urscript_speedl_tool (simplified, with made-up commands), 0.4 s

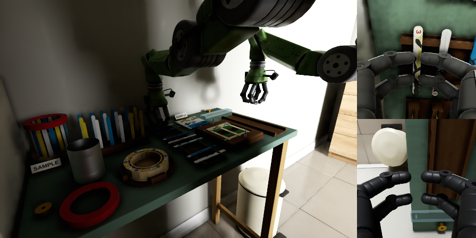R 322 210 777, 0 100 -1, -83 0 -55, 12, tips 18 -14 131, 18 14 130, -18 14 131, -18 -14 130. L -97 269 704, -2 100 3, 59 3 -80, 6, tips 18 11 130, 18 -10 130, -18 -11 130, -18 11 130. Base. Camera 280, -1 33 95, 100 4 0

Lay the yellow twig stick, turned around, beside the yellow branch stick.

right: speedl(in_tool([-0.001, 0.000, 0.000, 0.00, 0.00, 0.00]), a=5)
right: rq_move(231)
right: set_thumb([0.000, 0.000, 0.000])
right: set_index([0.000, 0.000, 0.000])
right: set_middle([0.000, 0.000, 0.000])
right: set_ring([0.000, 0.000, 0.000])
left: speedl(in_tool([0.015, 0.016, -0.122, -0.02, 0.01, 0.32]), a=5)
left: rq_move(255)
left: set_thumb([0.000, 0.000, 0.000])
left: set_index([0.000, 0.000, 0.000])
left: set_middle([0.000, -0.002, 0.002])
left: set_ring([0.000, 0.000, 0.000])
set_base([0.000, 0.000, 0.000])
